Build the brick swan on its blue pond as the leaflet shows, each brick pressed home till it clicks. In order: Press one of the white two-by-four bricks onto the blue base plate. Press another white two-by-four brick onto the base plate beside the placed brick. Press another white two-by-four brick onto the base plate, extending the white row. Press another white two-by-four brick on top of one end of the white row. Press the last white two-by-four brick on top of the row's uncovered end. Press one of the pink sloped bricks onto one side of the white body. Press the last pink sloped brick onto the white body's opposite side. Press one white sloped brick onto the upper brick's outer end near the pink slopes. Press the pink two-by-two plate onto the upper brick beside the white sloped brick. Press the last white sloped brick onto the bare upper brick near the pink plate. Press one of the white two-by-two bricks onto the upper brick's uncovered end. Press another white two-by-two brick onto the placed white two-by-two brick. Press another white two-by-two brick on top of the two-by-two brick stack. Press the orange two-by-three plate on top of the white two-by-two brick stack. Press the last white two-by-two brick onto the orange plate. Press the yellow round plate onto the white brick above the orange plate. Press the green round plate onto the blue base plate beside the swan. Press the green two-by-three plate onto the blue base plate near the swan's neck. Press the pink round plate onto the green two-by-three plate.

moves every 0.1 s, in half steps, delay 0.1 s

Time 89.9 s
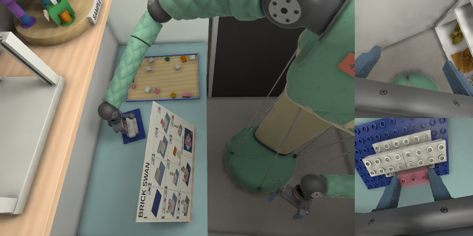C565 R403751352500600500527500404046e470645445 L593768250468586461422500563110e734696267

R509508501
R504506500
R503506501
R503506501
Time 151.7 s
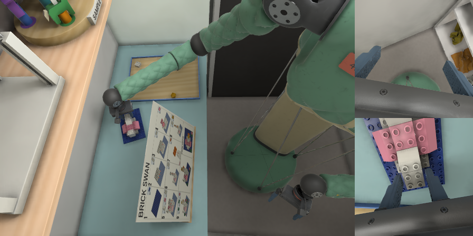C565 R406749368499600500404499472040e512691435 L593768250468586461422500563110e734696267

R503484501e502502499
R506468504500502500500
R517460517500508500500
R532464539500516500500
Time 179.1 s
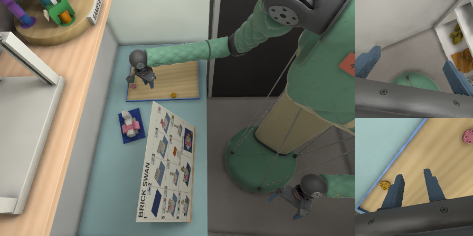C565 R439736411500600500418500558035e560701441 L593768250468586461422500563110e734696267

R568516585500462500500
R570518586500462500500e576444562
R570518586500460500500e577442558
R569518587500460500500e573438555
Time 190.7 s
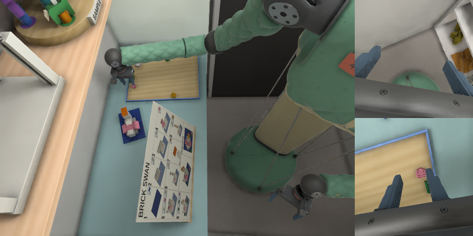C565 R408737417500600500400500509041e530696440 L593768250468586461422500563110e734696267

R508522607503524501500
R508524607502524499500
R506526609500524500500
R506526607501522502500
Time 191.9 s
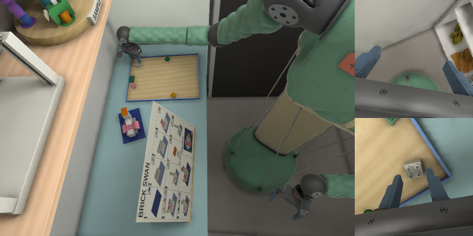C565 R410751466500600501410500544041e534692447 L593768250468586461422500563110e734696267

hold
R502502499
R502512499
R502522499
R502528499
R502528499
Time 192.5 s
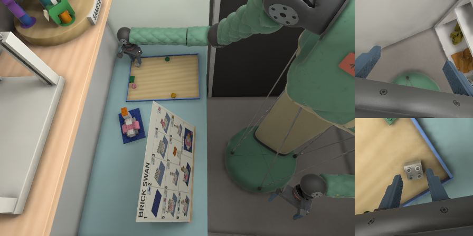C565 R410753466500600500410500544041e534692447 L593768250468586461422500563110e734696267

R502526499
R502520499
hold
hold
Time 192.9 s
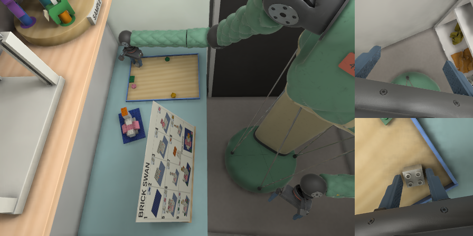C565 R410759466500600500410500544041e533693445 L593768250468586461422500563110e734696267

R500500500498500501460
hold
hold
hold
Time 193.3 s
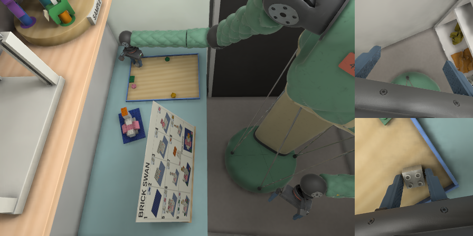C565 R410759466500600499410500544031e533693445 L593768250468586461422500563110e734696267

hold
hold
R501484497
R502468493500502500500
R502460467500508500500
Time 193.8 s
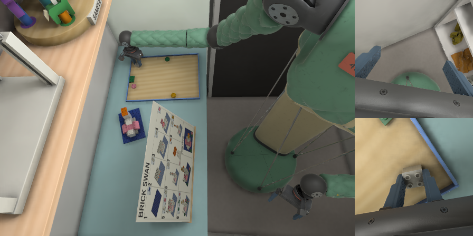C565 R410758466500600499410500544030e533693446 L593768250468586461422500563110e734696267

R501460437500516500500e504520473
R498462413500522500500e502530456
R496462398500524500500e497532449
R496464392500526500500e495532444
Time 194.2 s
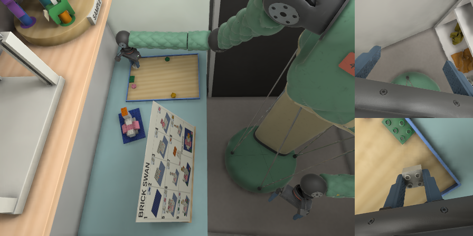C565 R410750455500600500415500552030e535696441 L593768250468586461422500563110e734696267

R497466389500528500500e492532441
R497466389500528500500e488532436
R498468391500526500500
R498468391500526500500
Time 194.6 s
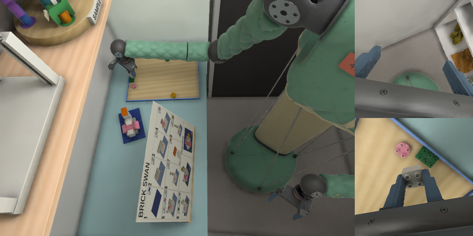C565 R409742432500600500427500568030e533703429 L593768250468586461422500563110e734696267

R498470391499526498500
R498472391497528499500
R497470389498528501500
R497472389500528500500e481522413
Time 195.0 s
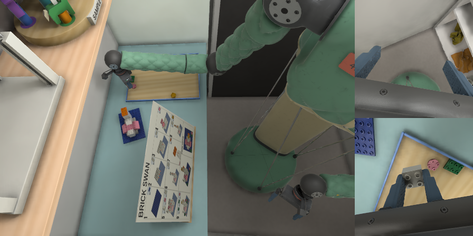C565 R408736409500600500442500581030e530709414 L593768250468586461422500563110e734696267

R497472387500526500500
R498476391500526500500
R498478396500526500500
R499484406500524500500
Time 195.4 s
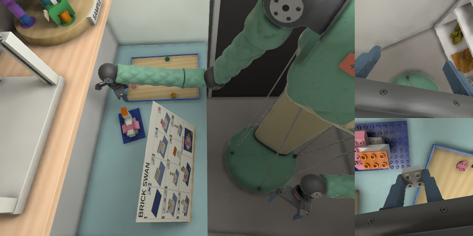C565 R407730386500600500459500591030e526713397 L593768250468586461422500563110e734696267

R498492419498520501500
R500506451498512501500
R501518476
R502516495
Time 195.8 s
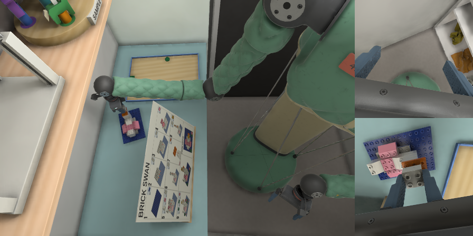C565 R406728369499600500472500596030e524714383 L593768250468586461422500563110e734696267

hold
R501500502500500500500
hold
hold
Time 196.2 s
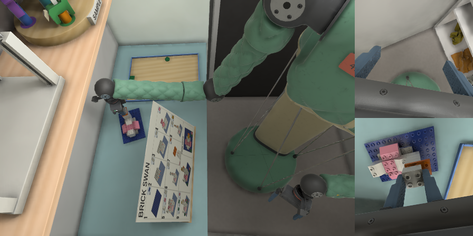C565 R406730368500600500473500596030e525714383 L593768250468586461422500563110e734696267

R503500501
hold
R503500503
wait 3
R500506500
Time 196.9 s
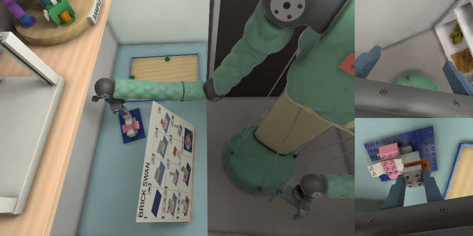C565 R406730368500600500473500596030e525714383 L593768250468586461422500563110e734696267

R500512500
R500512500
R503510501
R503510501
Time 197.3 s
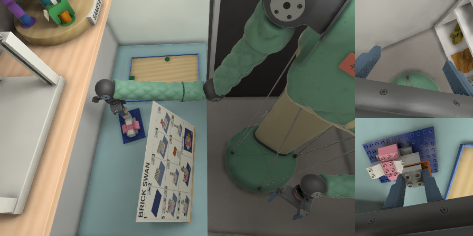C565 R406732368500600500473500596030e525714383 L593768250468586461422500563110e734696267

R503512501
R503516501
R504522499
R504526499
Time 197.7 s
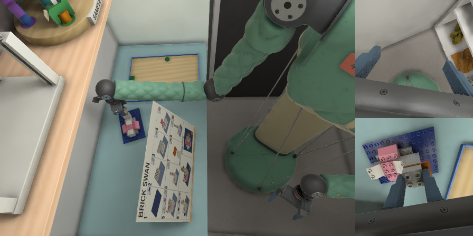C565 R406733368499600500473500596030e525714383 L593768250468586461422499563110e734696267

R504526499
hold
hold
R503516501
R503506501
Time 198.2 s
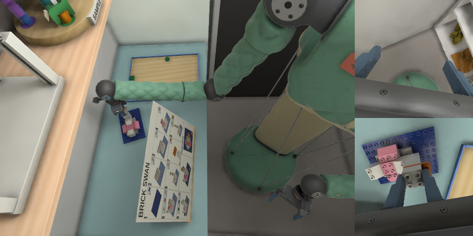C565 R406733368499600500473500596030e525714383 L593768250468586461422499563110e734696267

R503500501
R503494501
R503492501
hold
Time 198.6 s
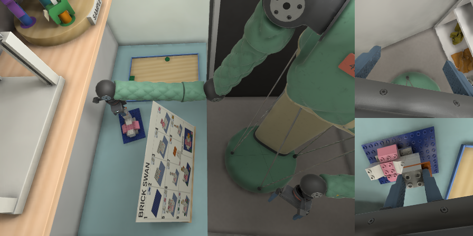C565 R406733368500600500473500596030e525715383 L593768250468586461422500563110e734696267

hold
hold
R502504499
R503508501500500500510
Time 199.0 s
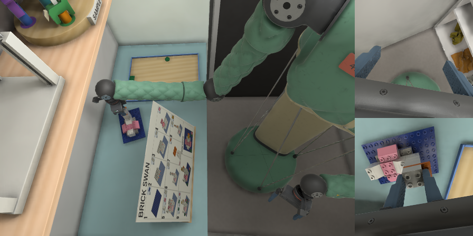C565 R406732368500600500473500596030e525714383 L593768250468586461422500563110e734696267

R503506501
hold
hold
hold
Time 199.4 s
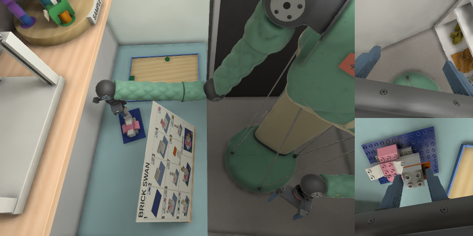C565 R406733368500600500473500596040e525715383 L593768250468586461422500563110e734696267

hold
Re497498510
Re495494541
Re491488570
Re487482582
Re487478581
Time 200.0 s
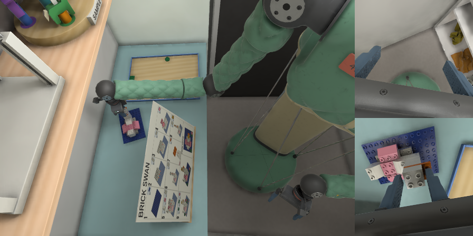C565 R406733368500600500473500596040e524713391 L593768250468586461422500563110e734696267

Re485474581
Re486476568
hold
hold
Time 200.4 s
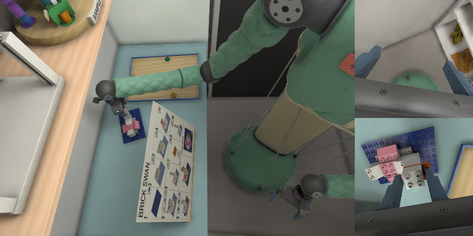C565 R406733368500600500473500596040e521708407 L593768250468586461422500563110e734696267

hold
R503498501
R503484501
R505470502
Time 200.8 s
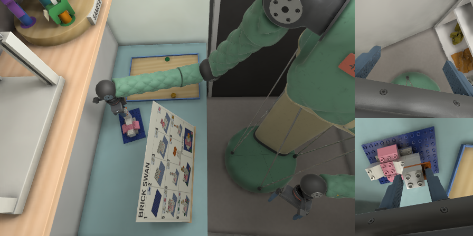C565 R406733368500600500473500596040e521708408 L593768250468586461422500563110e734696267

R522464513500492500500
R547472527500482500500
R573494542500472500500
R589514551500466500495
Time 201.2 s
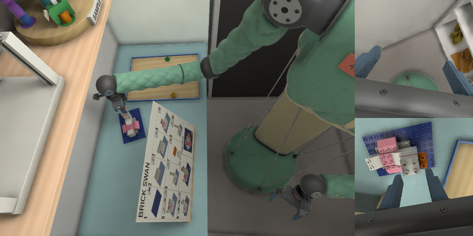C565 R410727371500600500467500594040e524707413 L593768250468586461422500563110e734696267

R596528557500464500500
R597532556500464500500
R597536556500462500500
R595534555500462500500
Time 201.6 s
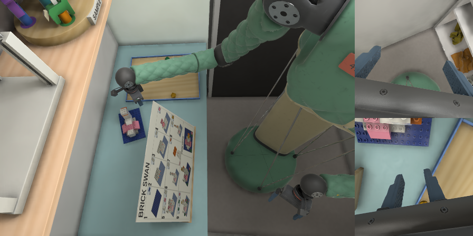C565 R429731382499600500444500583035e542705430 L593768250468586461422500563110e734696267

R596538557499464498500
R596540559499464498500
R593542556500464500500
R589542551500466500500e589454557
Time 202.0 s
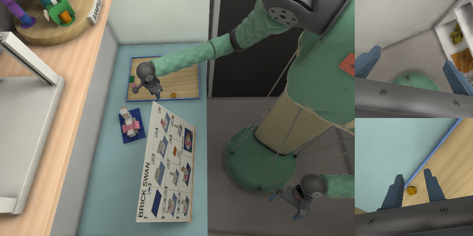C565 R449739394500600500424500565035e563697446 L593768250468586461422500563110e734696267

R578542546500470500500e578458546
R562536538500476500500e561464536
R542532524500482500500e539476521
R525530514500490500500
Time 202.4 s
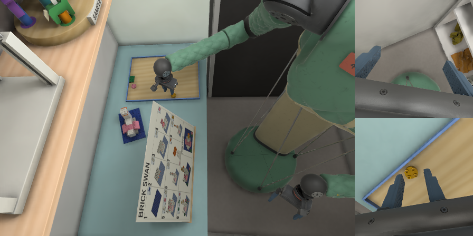C565 R465747404500600500411500547035e579689456 L593768250468586461422499563110e734696267

R510520505
hold
hold
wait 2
R499502498
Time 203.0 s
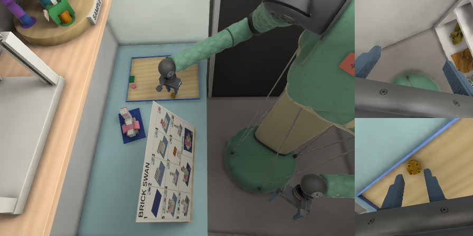C565 R469751406500600500410500543035e582687458 L593768250468586461422500563110e734696267

hold
R499502498
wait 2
R500500500
R500506500
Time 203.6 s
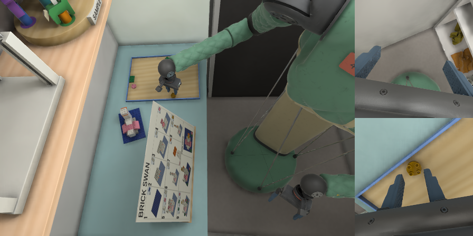C565 R468751405500600500410500543035e582687457 L593768250468586461422500563110e734696267

R500518500500498500500
R502530499
R500532500
R501532502
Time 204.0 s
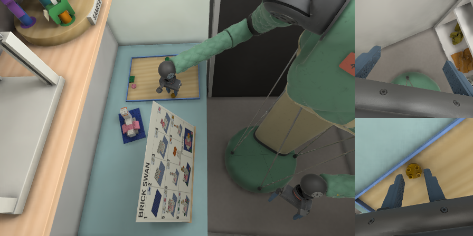C565 R468755405500600500409500542035e582688457 L593768250468586461422500563110e734696267

R502524499
R502516499
hold
hold
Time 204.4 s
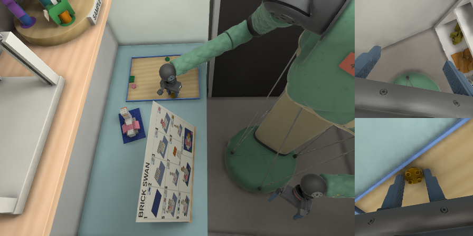C565 R468759405500600500409500542035e582688456 L593768250468586461422500563110e734696267

R500500500502500499465
hold
R500502500500500500500
hold
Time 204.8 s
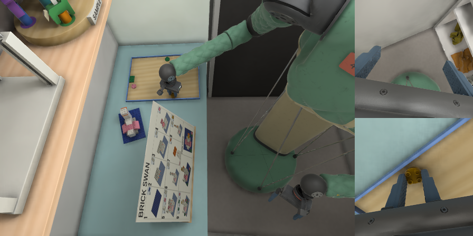C565 R468759405500600501409500542025e581688456 L593768250468586461422500563110e734696267

hold
hold
R499486498
R494468496500502500500
R474456484500510500500
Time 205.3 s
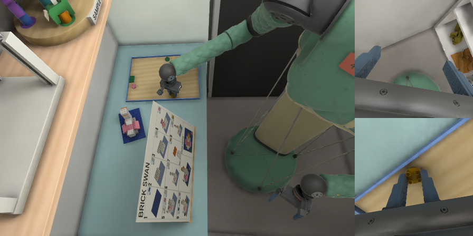C565 R468758405500600500409500542024e581688456 L593768250468586461422500563110e734696267

R452452470500520500500e454530471
R429450455500528500500e432544452
R416448449500534500500e417548442
R410448447500536500500e407546438
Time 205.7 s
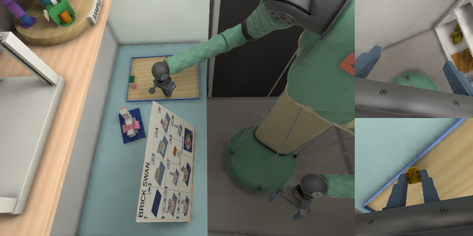C565 R459748400500600500415500553024e573693452 L593768250468586461422500563110e734696267

R412452446500534500500e406542436
R410452445500536500500e402536431
R410452447500536500500e402530427
R410454445500536500500e393512447
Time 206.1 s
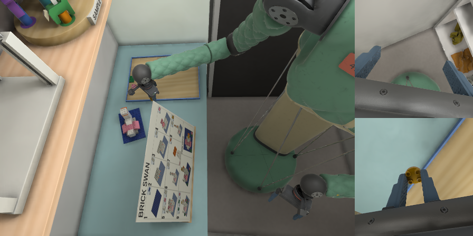C565 R440737389500600500432500573024e553702438 L593768250468586461422500563110e734696267

R410456445501536502500e382482489
R410458445501536502500e374456518
R410460447500536500500e373444522
R422468454498532501500e387444519
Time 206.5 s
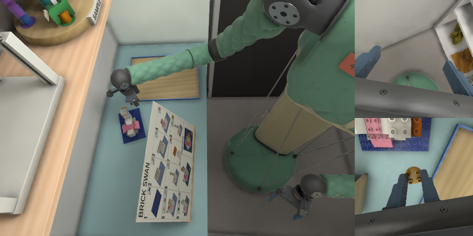C565 R420728377500600501454499589024e529700433 L593768250468586461422500563110e734696267

R433478460498528501500e406450513
R459498473498518501500e445472502
R484514487500508500500
R499514496
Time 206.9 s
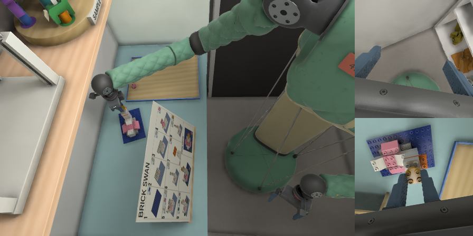C565 R406724369501600500472500596024e510690436 L593768250468586461422500563110e734696267

hold
hold
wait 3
R505498502
hold
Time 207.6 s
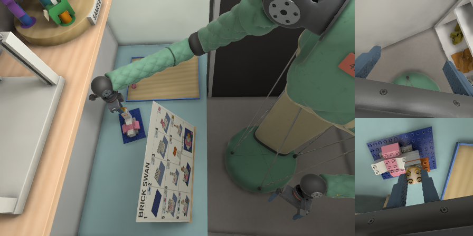C565 R406726368501600501473500596024e509690435 L593768250468586461422500563110e734696267

hold
hold
R502506499
R502510499
R503512501
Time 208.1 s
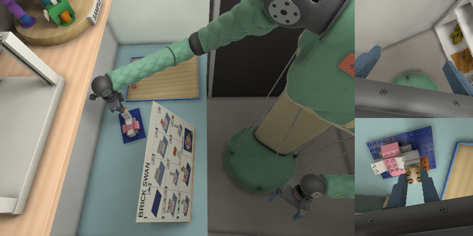C565 R406726368501600501473500596024e510690435 L593768250468586461422500563110e734696267

R503510501
R503510501
R504510499
R504516499
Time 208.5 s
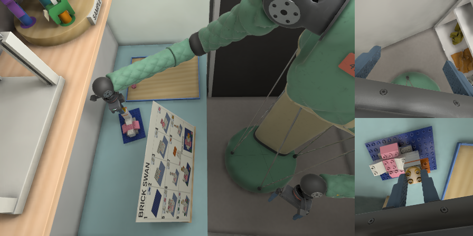C565 R406728368501600501473500596024e510691435 L593768250468586461422500563110e734696267

R504520499
R504524499
R504524500
R504526500
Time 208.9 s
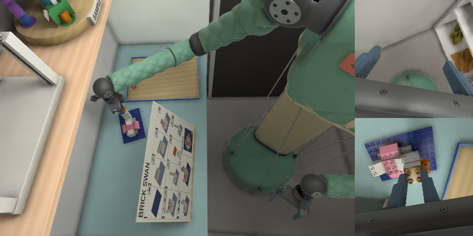C565 R406728368500600501473499596024e510691435 L593768250468586461422499563110e734696267

R504524500
R503516501
R503506501
R503498501
R503492501
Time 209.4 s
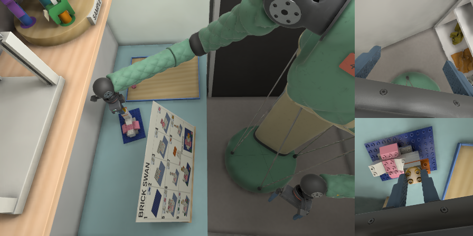C565 R406728368500600501473499596024e510691435 L593768250468586461422500563110e734696267

hold
hold
hold
hold
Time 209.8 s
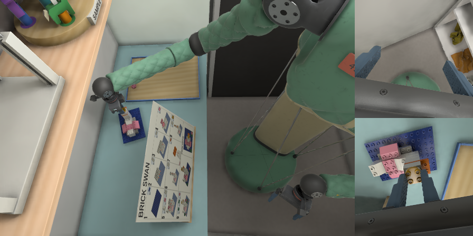C565 R406728368501600501473499596024e510691435 L593768250468586461422500563110e734696267

R502502499
R504506499498500501510
R504506500
hold
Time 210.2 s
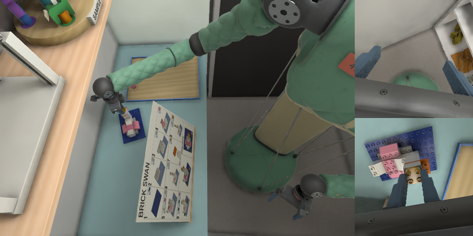C565 R406728368500600500473500596024e510691435 L593768250468586461422500563110e734696267

hold
R502498499
R502484499
R504472505
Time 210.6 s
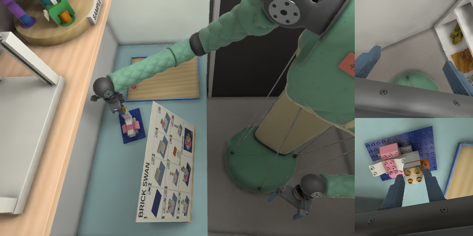C565 R406728368501600500473500596034e511691435 L593768250468586461422500563110e734696267

R515474526500496500500
R529486553500490500500
R542500578500486500500
R549510590500484500500
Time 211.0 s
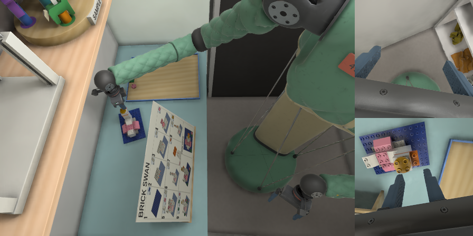C565 R410724376500600500468500595034e513689440 L593768250468586461422500563110e734696267

R551516596500484500500
R549520597500484500500
R551522596500484500500
R551522598500482500500
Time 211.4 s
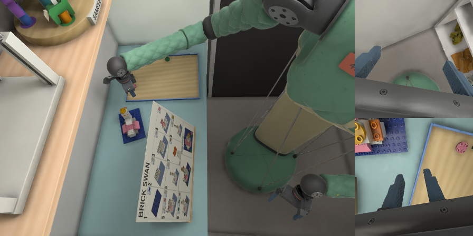C565 R419727396500600500457501590034e527685454 L593768250468586461422500563110e734696267

R551522598500482500500
R549522597500484500500
R548524595501484502500
R550524594501484502500
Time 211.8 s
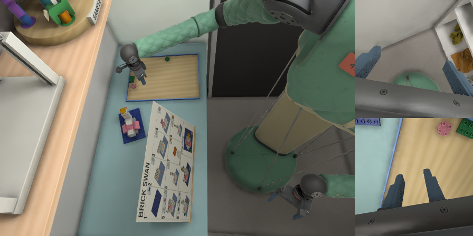C565 R430732416500600499446501584034e543678465 L593768250468586461422500563110e734696267

R550524594502484499500
R549524597502482499500
R548526595500482500500
R551528596500484500500
